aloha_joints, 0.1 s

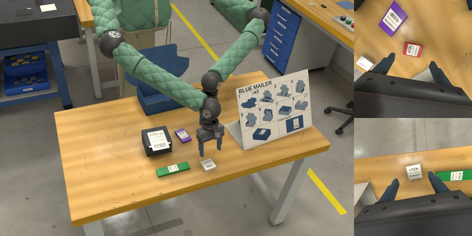R joints 86 11 -104 51 88 -66 37, 1058 -19 104, 21 2 -98, 9 -100 0, 77. L joints 82 27 -96 85 83 -79 -82, 861 57 105, 0 0 -100, -63 78 0, 91. Torso joints 718. Base. Camera 1864 -550 1177, -67 30 -68, 38 92 4
[1.434, 0.477, -1.676, 1.488, 1.453, -1.387, -1.430, 0.83, 1.492, 0.187, -1.808, 0.889, 1.529, -1.145, 0.652, 0.70, 0.718, 0.000, 0.000, 0.000]

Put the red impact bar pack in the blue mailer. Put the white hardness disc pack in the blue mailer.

[1.394, 0.460, -1.691, 1.453, 1.426, -1.350, -1.441, 0.83, 1.447, 0.165, -1.812, 0.835, 1.516, -1.116, 0.639, 0.70, 0.717, 0.000, 0.000, 0.000]
